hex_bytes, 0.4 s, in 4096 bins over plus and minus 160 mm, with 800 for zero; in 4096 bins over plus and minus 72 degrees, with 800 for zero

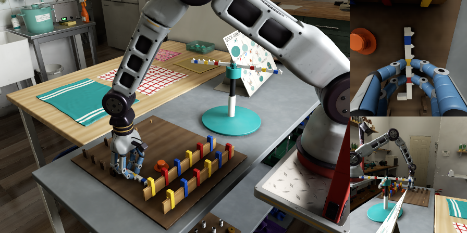R -168 617 756, 0 100 0, -63 0 -78, 6, tips 19 -11 146, 18 11 146, -18 11 146, -18 -11 146. Base. Camera 1499, -2 49 87, 100 4 0

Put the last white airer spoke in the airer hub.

80C8046E67FF7FF7EDFFF8008008008007F37F3800800800800800800800800800
